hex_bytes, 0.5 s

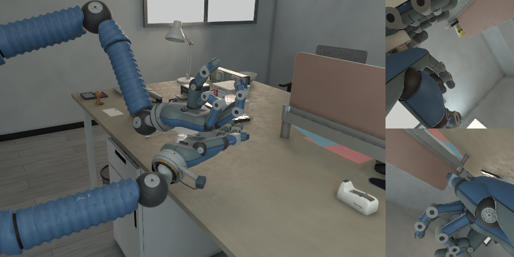R 77 272 903, 29 -84 46, 44 54 71, 45, tips 92 165 119, 46 229 155, 7 244 162, -31 232 154. L 94 209 904, 41 -88 -23, -75 -47 47, 64, tips 26 -30 198, 42 -119 200, 11 -120 199, -18 -64 106. Camera 625, 1 37 93, 100 -2 0

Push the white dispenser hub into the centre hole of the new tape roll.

8017F9804800800800B5E80080080080080080080D82C7D08047F680D7F88048058008007FF963800800800800800800800800800800800800
